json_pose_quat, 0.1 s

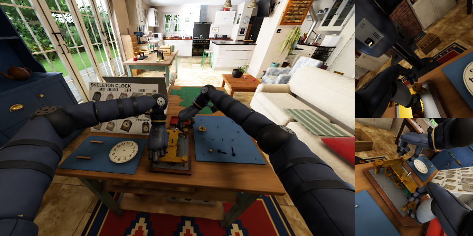R 610 -11 85, 0 0 -100, -33 95 0, 16, tips 16 31 124, 24 61 125, 6 63 125, -10 42 56, -22 41 51. L 440 117 86, 0 0 -100, 100 5 0, 29, tips 15 -25 124, 24 -68 126, 6 -69 125, -10 -41 66, -22 -39 59. Base. Camera 137 6 514, 80 5 -60, 6 -100 0
{"right": {"position": [0.610, -0.011, 0.085], "rotation": [0.001, 0.165, -0.986, -0.002], "gripper": 0.016, "thumb": [0.016, 0.031, 0.124], "index": [0.024, 0.061, 0.125], "middle": [0.006, 0.063, 0.125], "ring": [-0.010, 0.042, 0.056], "little": [-0.022, 0.041, 0.051]}, "left": {"position": [0.440, 0.117, 0.086], "rotation": [0.000, 0.689, 0.725, 0.000], "gripper": 0.029, "thumb": [0.015, -0.025, 0.124], "index": [0.024, -0.068, 0.126], "middle": [0.006, -0.069, 0.125], "ring": [-0.010, -0.041, 0.066], "little": [-0.022, -0.039, 0.059]}, "base": [0.000, 0.000, 0.000]}

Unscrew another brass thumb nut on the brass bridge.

{"right": {"position": [0.610, -0.011, 0.086], "rotation": [0.000, 0.164, -0.986, -0.001], "gripper": 0.001, "thumb": [0.015, 0.044, 0.120], "index": [0.022, 0.053, 0.122], "middle": [0.006, 0.056, 0.122]}, "left": {"position": [0.441, 0.117, 0.086], "rotation": [0.002, 0.688, 0.726, 0.002], "gripper": 0.026, "thumb": [0.015, -0.027, 0.124], "index": [0.024, -0.065, 0.126], "middle": [0.006, -0.067, 0.125], "little": [-0.021, -0.039, 0.060]}}
